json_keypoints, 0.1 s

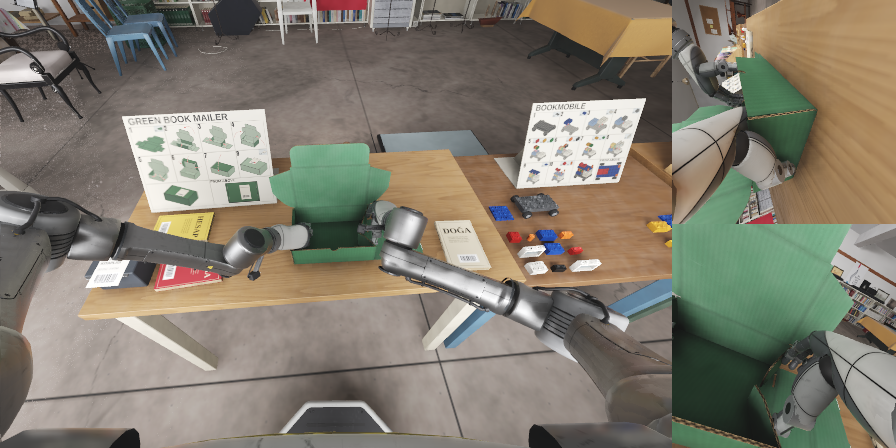R 628 -109 56, 15 18 -97, 99 -8 14, 81, tips 11 2 134, 24 99 135, 6 100 135, -11 100 131. L 635 118 23, 76 13 -64, -10 99 8, 3, tips 17 -40 134, 23 -59 134, 6 -59 133, -11 -59 130. Base. Head 0 50. Camera 130 -1 680, 64 0 -77, -1 -100 0
{"right": {"points": [609.1, -129.9, 172.3, 577.5, -104.8, 48.5, 677.6, -113.0, 62.8], "thumb": [10.6, 2.0, 134.0], "index": [24.1, 99.5, 135.1], "middle": [6.4, 99.9, 135.5], "ring": [-11.3, 100.0, 130.9]}, "left": {"points": [544.8, 103.0, 100.2, 634.4, 129.8, 24.1, 636.6, 106.7, 22.1], "thumb": [16.8, -39.8, 133.6], "index": [22.9, -59.3, 134.5], "middle": [6.2, -59.3, 133.4], "ring": [-10.8, -58.9, 129.8]}, "base": [0.0, 0.0, 0.000], "head": [-0.008, 0.878]}

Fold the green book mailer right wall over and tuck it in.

{"right": {"points": [610.1, -96.0, 171.3, 580.1, -71.9, 46.9, 680.0, -80.3, 62.5], "thumb": [10.8, 1.9, 134.0], "index": [24.4, 99.5, 135.2], "middle": [6.4, 100.0, 135.5], "ring": [-11.4, 99.8, 130.9]}, "left": {"points": [544.7, 104.3, 93.4, 634.4, 129.6, 17.1, 636.3, 109.3, 15.4], "thumb": [21.8, -75.6, 115.6], "index": [21.1, -40.1, 125.4], "middle": [5.7, -52.0, 129.8], "ring": [-11.6, -56.4, 129.4]}, "head": [-0.010, 0.877]}
